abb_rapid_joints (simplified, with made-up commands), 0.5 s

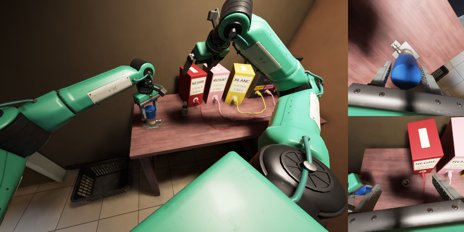R joints 90 77 -47 129 -97 105 57, 468 -401 284, 59 -12 -80, -20 -98 0, 110. L joints 94 -9 -85 71 -88 96 -86, 548 -193 90, -1 0 -100, -24 97 0, 62. Torso joints 525. Head -34 43. Camera 123 -49 471, 60 -41 -69, -56 -83 0
T_ROB_R: MoveAbsJ [90.1,76.6,-47.3,129.1,-96.7,105.5,57.1], v10, fine, tool0;
T_ROB_R: g_MoveTo 110.0;
T_ROB_L: MoveAbsJ [93.8,-9.0,-84.5,70.6,-87.9,95.9,-86.2], v10, fine, tool0;
T_ROB_L: g_MoveTo 61.8;
Set_torso [524.8];
Set_head [-34.0,43.0];

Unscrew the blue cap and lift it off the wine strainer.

T_ROB_L: MoveAbsJ [93.9,-9.1,-84.7,70.4,-87.7,95.9,-85.8], v10, fine, tool0;
T_ROB_L: g_MoveTo 46.8;
